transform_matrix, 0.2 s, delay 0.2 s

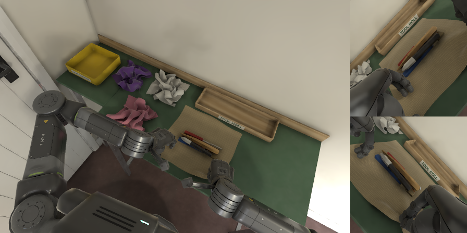R 416 -102 39, 1 0 -100, 97 25 1, 0, tips 16 41 125, 24 45 124, 8 49 126, -10 42 56, -22 42 51. L 426 101 23, -2 1 -100, -96 27 2, 42, tips 15 -18 124, 24 -75 125, 6 -75 125, -10 -40 66, -21 -39 60. Base. Camera 164 -59 775, 47 23 -85, 49 -87 4
right matrix: -0.248 0.969 0.006 0.416 0.969 0.248 0.000 -0.102 -0.002 0.006 -1.000 0.039; gripper: 0.000; thumb: 0.016 0.041 0.125; index: 0.024 0.045 0.124; middle: 0.008 0.049 0.126; ring: -0.010 0.042 0.056; little: -0.022 0.042 0.051
left matrix: -0.265 -0.964 -0.023 0.426 -0.964 0.265 0.009 0.101 -0.002 0.024 -1.000 0.023; gripper: 0.042; thumb: 0.015 -0.018 0.124; index: 0.024 -0.075 0.125; middle: 0.006 -0.075 0.125; ring: -0.010 -0.040 0.066; little: -0.021 -0.039 0.060
base: 0.000 0.000 0.000

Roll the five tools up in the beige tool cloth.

right thumb: 0.018 0.062 0.116; index: 0.021 0.038 0.121; middle: 0.005 0.037 0.119; ring: -0.011 0.043 0.056; little: -0.021 0.041 0.051
left matrix: -0.265 -0.964 -0.023 0.427 -0.964 0.265 0.009 0.101 -0.002 0.025 -1.000 0.013; gripper: 0.041; index: 0.024 -0.075 0.126; little: -0.021 -0.039 0.059
